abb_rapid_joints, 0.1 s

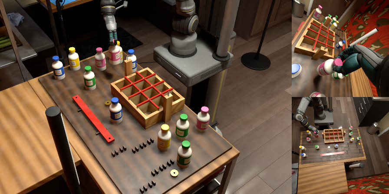R joints -18 7 -46 104 44 75 -101, 429 -53 225, 0 0 -100, 49 87 0, 20, tips 13 22 104, 21 55 105, 5 55 105. Torso joints 523. Base. Camera 992 979 977, -43 -59 -68, -81 58 0
MoveAbsJ [-18.0,7.0,-45.5,104.0,43.9,74.8,-101.2], vmax, fine, tool0;
g_MoveTo 20.4;
Set_thumb [12.7,22.1,104.3];
Set_index [20.7,55.0,105.2];
Set_middle [4.6,55.3,105.4];
Set_torso [523.2];
Set_base [0.0,0.0,0.0];

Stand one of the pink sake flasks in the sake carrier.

MoveAbsJ [-23.5,-2.4,-41.4,100.0,35.9,76.4,-85.3], vmax, fine, tool0;
g_MoveTo 5.7;
Set_thumb [16.0,50.1,92.9];
Set_index [18.1,40.3,100.3];
Set_middle [4.4,40.8,99.3];
Set_base [0.0,0.1,0.0];
